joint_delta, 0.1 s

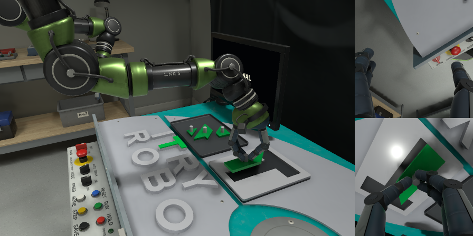R joints 55 7 80 -29 -58 -132, 318 -643 62, 0 0 -100, 8 100 0, 5, tips 0 -11 144, 12 10 146, -12 12 146. L joints -29 42 39 20 -115 32, 544 -77 134, 0 0 -100, -100 0 0, 126, tips 0 75 145, 12 -74 147, -12 -74 147. Torso joints 769. Camera -307 -676 459, 85 31 -42, 32 -95 -5

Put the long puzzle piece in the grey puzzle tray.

R429497509470458566498t500500500i500499500m500499499 L500501499500501500500
